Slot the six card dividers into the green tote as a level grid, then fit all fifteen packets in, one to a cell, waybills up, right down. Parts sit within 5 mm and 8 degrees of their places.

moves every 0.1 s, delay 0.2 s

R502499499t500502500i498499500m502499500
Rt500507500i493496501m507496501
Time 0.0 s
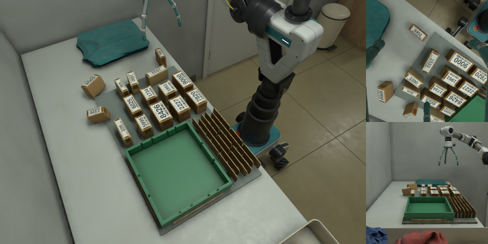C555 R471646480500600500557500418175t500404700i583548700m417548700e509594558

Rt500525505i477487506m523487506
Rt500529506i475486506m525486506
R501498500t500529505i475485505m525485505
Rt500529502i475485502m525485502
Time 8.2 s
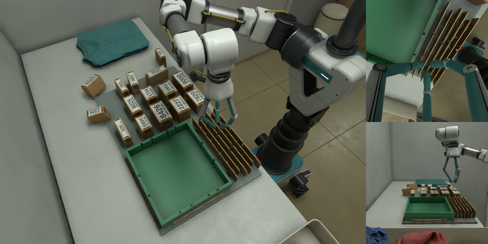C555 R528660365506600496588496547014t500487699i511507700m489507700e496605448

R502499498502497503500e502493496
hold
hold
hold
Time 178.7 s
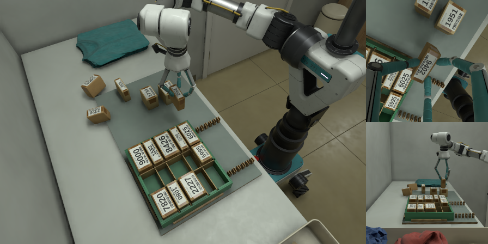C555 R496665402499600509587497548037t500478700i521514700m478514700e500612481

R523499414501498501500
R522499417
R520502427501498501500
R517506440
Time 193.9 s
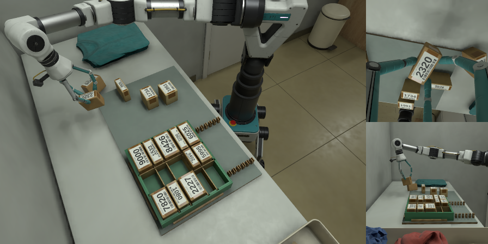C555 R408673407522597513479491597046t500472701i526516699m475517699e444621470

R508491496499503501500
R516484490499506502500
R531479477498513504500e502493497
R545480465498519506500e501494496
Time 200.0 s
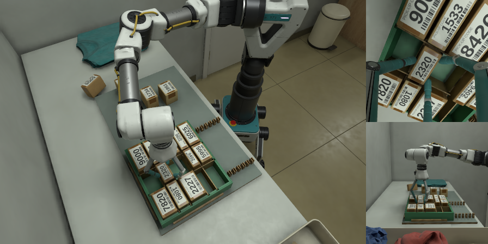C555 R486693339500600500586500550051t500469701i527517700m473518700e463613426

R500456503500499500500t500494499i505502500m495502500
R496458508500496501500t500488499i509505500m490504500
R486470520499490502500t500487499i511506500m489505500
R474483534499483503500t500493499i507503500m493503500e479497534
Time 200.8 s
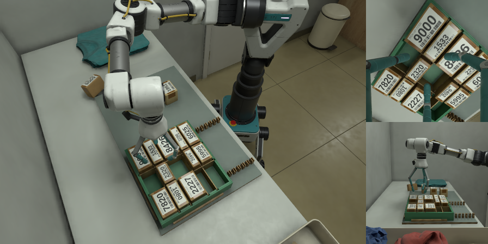C555 R476678350497600498575504566076t500456700i539522700m462523700e458609436

R442499575496462503500
R442499575495462503500
R441499575495462503500
R440499575495462502500
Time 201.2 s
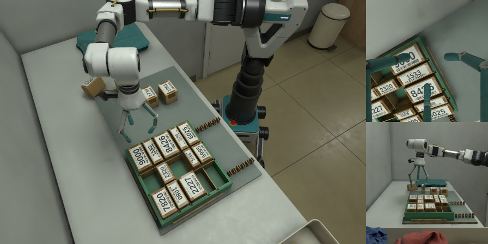C555 R457678372496599490541511590076t500456699i538522700m462523700e445617463

R440499574495462502500
R439499574495462501500e508548561
R440499574494462500500e511543552
R439500575494461500500e512530546
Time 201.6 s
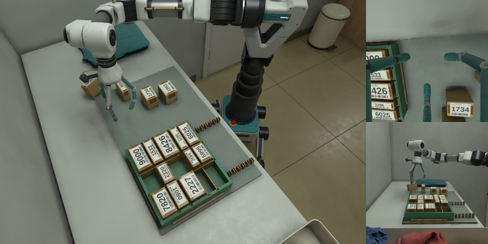C555 R434678398500598482496518598076t500456699i538522700m462523700e443637495

R440500574494461499500e511509542
R439500575495461499500e508489536
R438499574495462498500
R438500572495462498500
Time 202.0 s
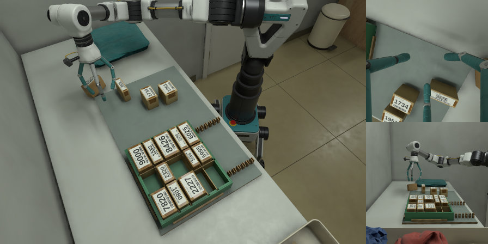C555 R417678418510597477461525589076t500456699i538522700m462523700e446645507

R442506568495463497500
R447513563496466497500
R459519550498473498500
R471519535499481499500
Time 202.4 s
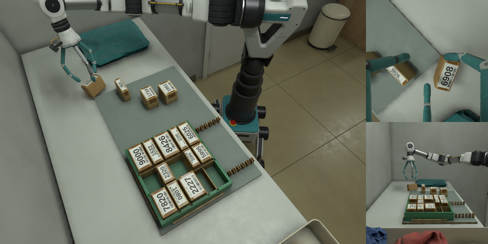C555 R398679441523595478430532564076t500456699i538522700m462523700e447640512

R485514520500489501500
Re498478496
R499501504500498501500
hold
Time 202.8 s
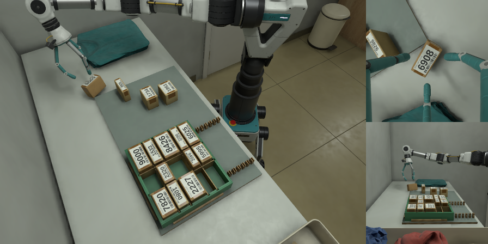C555 R388685452529594482419534547076t500456699i538522700m462523700e446636508

hold
hold
hold
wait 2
R502499500
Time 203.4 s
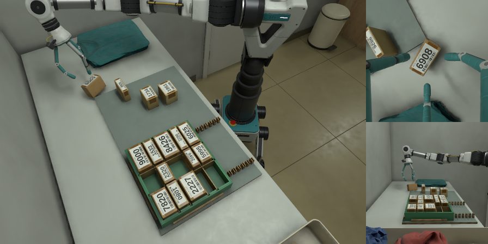C555 R388685452529594482418534547076t500456699i538522700m462523700e446636508

Re499480498
R502499499
hold
hold
hold
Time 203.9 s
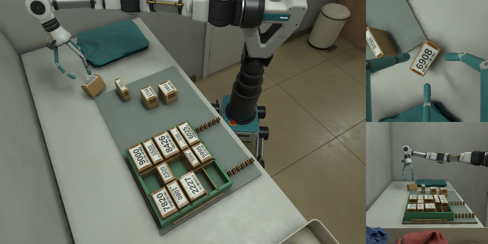C555 R388685452529594482418534546076t500456699i538522700m462523700e446633508

hold
R503502501501500501500
R504506501503500501500
R504510500504500502500
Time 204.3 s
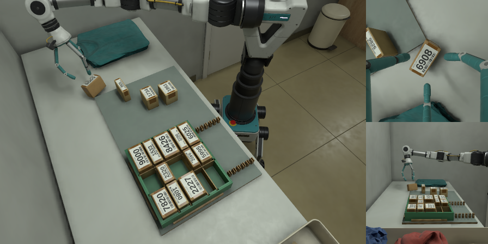C555 R388685452529594482418534547076t500456699i538522700m462523700e446631509

R505512499504500502500
R506517498
R508521498
R507519498
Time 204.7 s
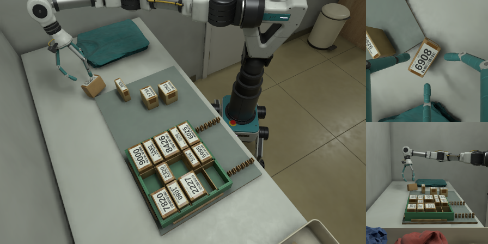C555 R389689452527595486417530548076t500456699i538522700m462523700e446631510

R506513499
R505510499
R505509499
R504507500
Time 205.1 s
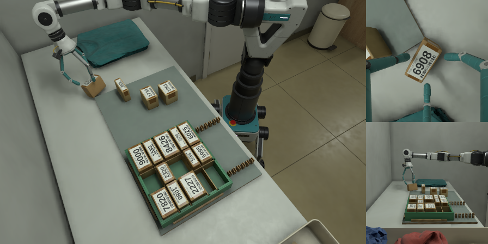C555 R390695451526596487417529548076t500456699i538522700m462523700e447632511

hold
R503500501
hold
hold
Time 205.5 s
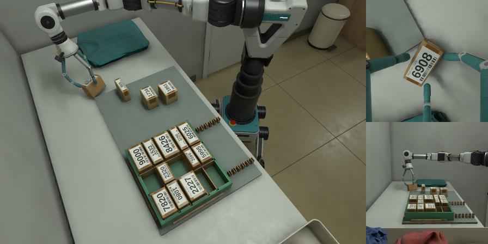C555 R391697451526596487417530548076t500456699i538522700m462523700e447632512

hold
Rt500515500i491494500m509494500
hold
Ri492495500
Rt500512499i494496499m505496499
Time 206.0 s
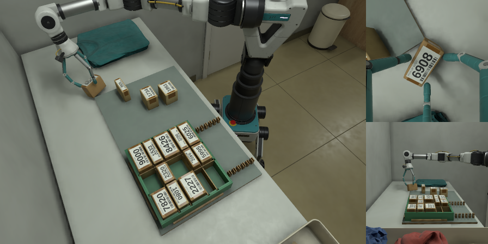C555 R391697451526595486417530548064t500463700i534520700m466520700e447632513

Rt500517498i491493499m508494499
Rt500521497i488490498m511491498
Rt500522496i486487497m513488497
Rt500524494i485483495m515484496
Ri485480495m516480495
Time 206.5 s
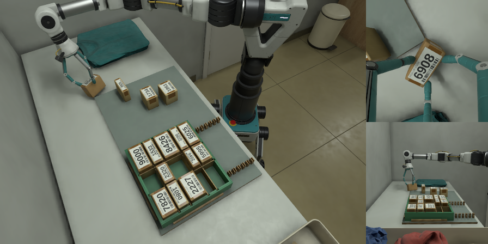C555 R391697451527595486417530548058t500469701i531521700m469521700e447632512

hold
hold
R501488501
R501475500
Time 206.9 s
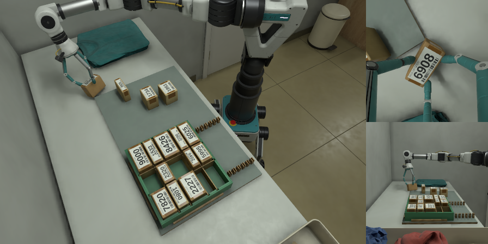C555 R391697451527595486417530548056t500468701i530519700m470519700e447632512

R502455500
R502442500
R503442501e495484485
R502452501e496482486
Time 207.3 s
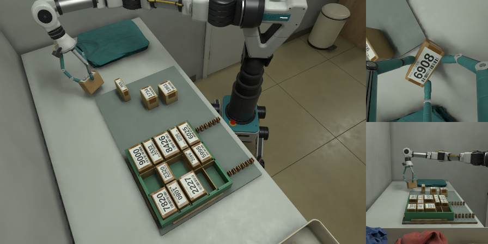C555 R391689451526596486417530548056t500468701i530519700m470519700e447631512

R502469501e497487488
R502483501
hold
hold
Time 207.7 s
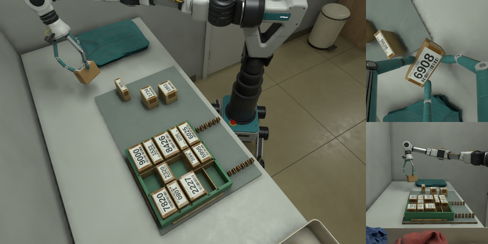C555 R391675451526595486417530548056t500468701i530519700m470519700e446626510

R502498501
hold
R506494498500501500500
R512486493501504500500e500495498
R525478483501510501500e503487508
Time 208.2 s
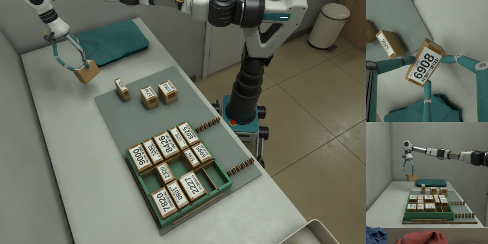C555 R391674451526595486417530548056t500468701i530519700m470519700e446625509

R541473470502517502500e507477516
R556476458503523502500e509478519
R568484449503527502500
R575492444503530501500
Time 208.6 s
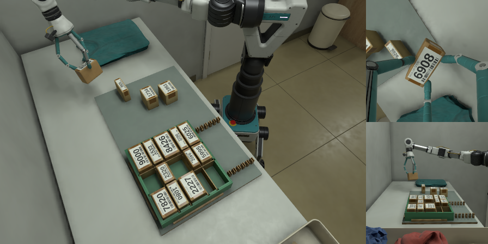C555 R401668443522596485425527561056t500468701i530519700m470519700e448619515

R577496442503531501500
R578497441504532500500e495501487
R577498441504532500500e490506474
R577499440504532500500
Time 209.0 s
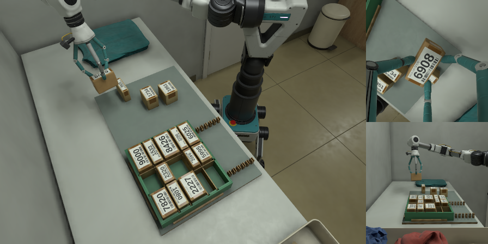C555 R421666427515597484445522581056t500468701i530519700m470519700e450617517

R576498441504532500500
R576498441504532499500
R576498441504533498500
R576498441504533498500
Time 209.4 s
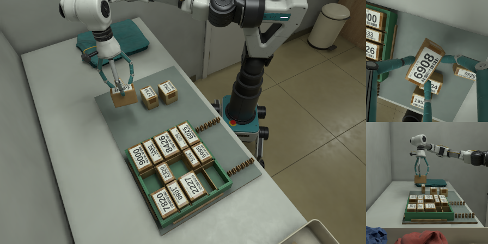C555 R448666405508598485481517597056t500468701i530519700m470519700e445620502

R576498441504532498500e497535404
R576498440504532497500e506532400
R575497440504532497500e515524401
R576497441504532497500e522510407
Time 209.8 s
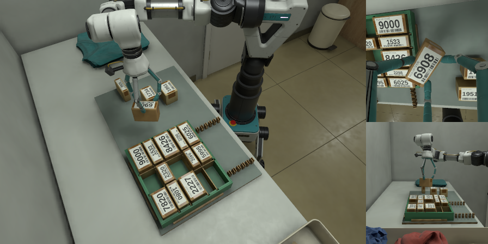C555 R469666389505599487512512599056t500468701i530519700m470519700e442629481

R576497441504532497500e526494416
R576498441503532497500e530481424
R575497441503532497500e534474430
R573497442502532496500e539477433
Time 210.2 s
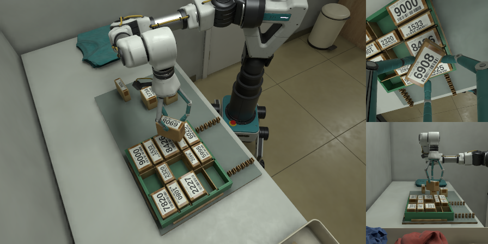C555 R493666370505599491545506589056t500468701i530519700m470519700e449634449

R572497443501532496500e543484437
R566501449501529496500
R556505457500524497500
R540514470500518497500
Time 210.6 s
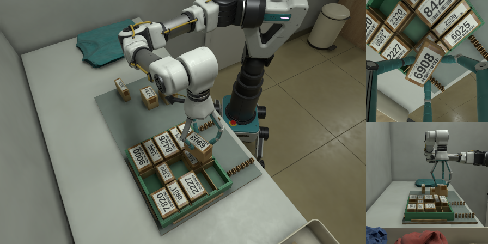C555 R516666351506600492573501568056t500468701i530519700m470519700e461626426

R524527482
R511534492
R505533498
R502522501499501500500
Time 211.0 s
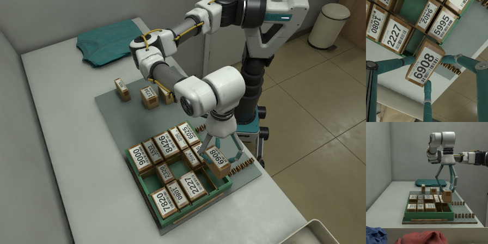C555 R529672341507599492585499553056t500468701i530519700m470519700e472626414

R501512501
hold
hold
hold
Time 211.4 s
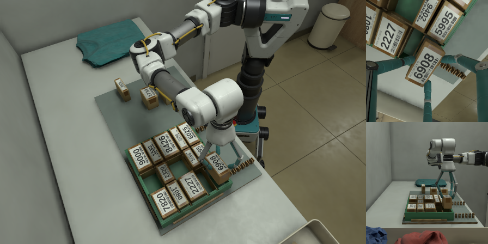C555 R529680341507599491586499552056t500468701i530519700m470519700e471631415

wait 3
R502498502
hold
hold
R501498502
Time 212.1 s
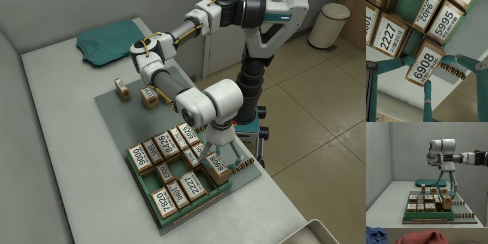C555 R529680341507599491586499552056t500468701i530519700m470519700e471631415

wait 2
R501504500
R501508500
R500509501
R499506503
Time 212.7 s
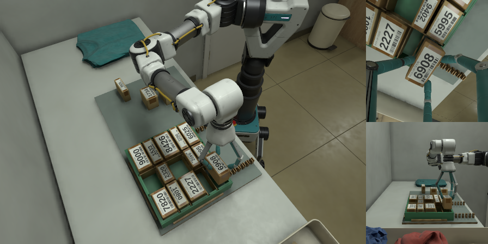C555 R529680341507599491586499552056t500468701i530519700m470519700e471631415

R500505503
R501507502501500501500
R503511498504500502500
R504515495507500504500
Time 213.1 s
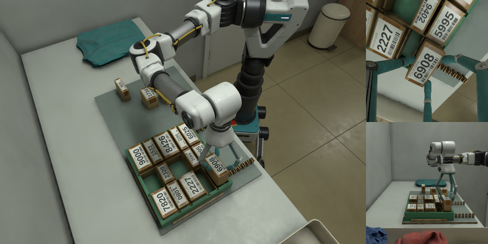C555 R529683341507599491586499552056t500468701i530519700m470519700e471632415

R505519494507500504500
R504522495506500504500
R503519498
R502514500
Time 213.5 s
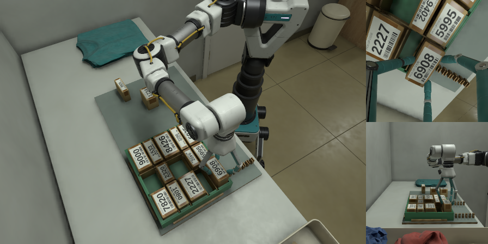C555 R530689340503600498586498552056t500468701i530519700m470519700e474633412

R502507501
hold
hold
hold
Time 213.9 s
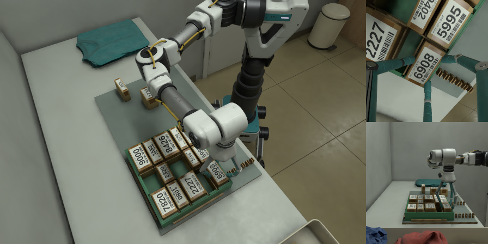C555 R530694340502600500586498551056t500468701i530519700m470519700e476635410

hold
Rt500502500i499499500m501499500
Rt500501500i500500501m500500501
Rt500499500i501500500m499500500
R501498501t500499500i501500500m499500500
Rt500499499i502500499m498500499
Rt500498500i503501500m497501500
Rt500491499i508503499m492503499
Rt500486499i511505499m489504499
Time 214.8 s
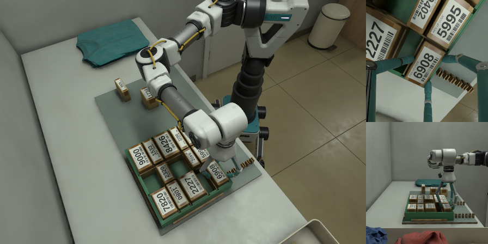C555 R530694340502600500586499551062t500464701i532521700m468521700e476636410

Rt500484499i514507499m486506499
Ri509504500m491504500
Rt500496500i503501500m496502500
hold
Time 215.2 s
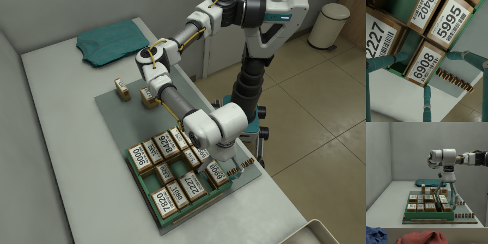C555 R530693340502600500586499551092t500448700i545527699m455526699e476636410

R501497501m501499500
R501496501
R501487501
R501474501
R497466507
R490468517
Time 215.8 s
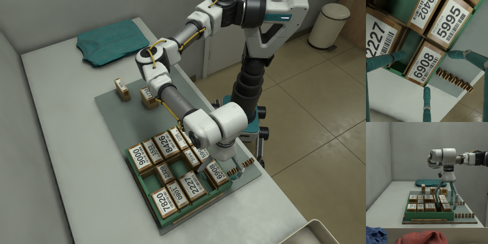C555 R530693340502600500586499551094t500446700i546527699m454527700e476635410

R479478533
R467488549
R458494563501500501500
R452497572
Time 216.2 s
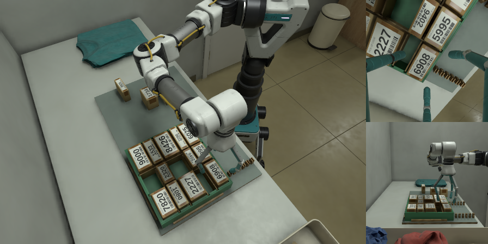C555 R527683344502600499586499551094t500446700i546527699m454527700e473631413

R450498576
R449499578
R449499578
R449498578
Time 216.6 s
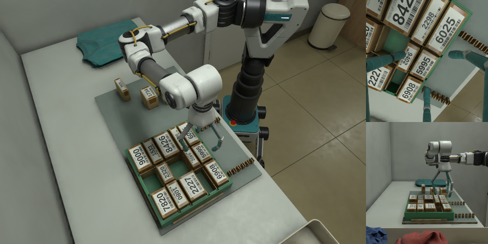C555 R512682364501600499586500551094t500446700i546527699m454527700e457632432

R449498578
R449498578
R449498578501500501500
R449498577e498488605
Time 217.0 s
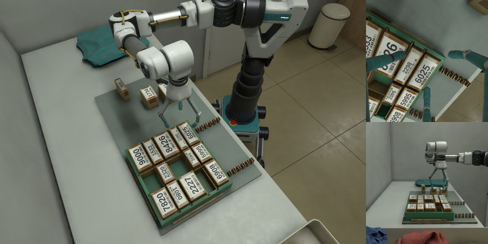C555 R495682389501600499586500551094t500446700i546527699m454527700e445631460

R451500575
R454504572
R461509561
R471513547
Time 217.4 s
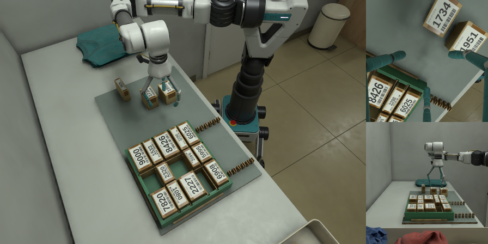C555 R478682413500600499586500551094t500446700i546527699m454527700e443627493

R482512529
R491508515
hold
hold
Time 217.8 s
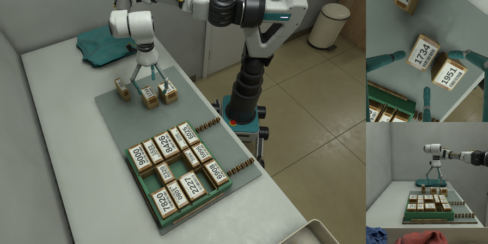C555 R466686430500600500586500551094t500446700i546527699m454527700e448625516

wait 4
R501499500
hold
hold
R501506500e500504501
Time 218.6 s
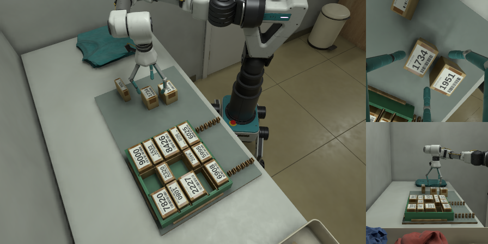C555 R465687431500600500586500551094t500446700i546527699m454527700e449625518

R501513500
R501517500
R501516500
hold
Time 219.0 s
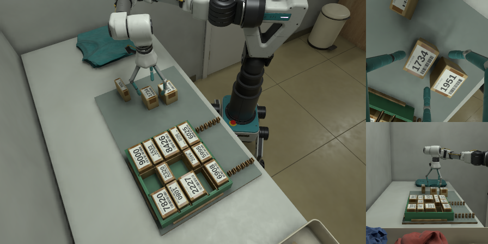C555 R465689431500600500586500551094t500446700i546527699m454527700e449625518

hold
R501501501
hold
hold
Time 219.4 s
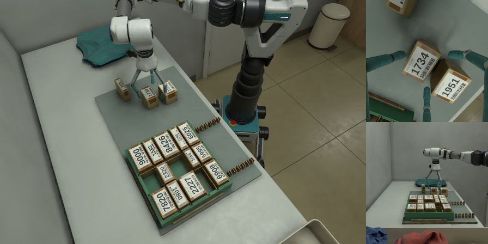C555 R465693431500600500586500551094t500446700i546527699m454527700e449625518

hold
Rt500516500i482489500m518489500
hold
Ri483490500m518490500
Rt500509499i488493499m512493499
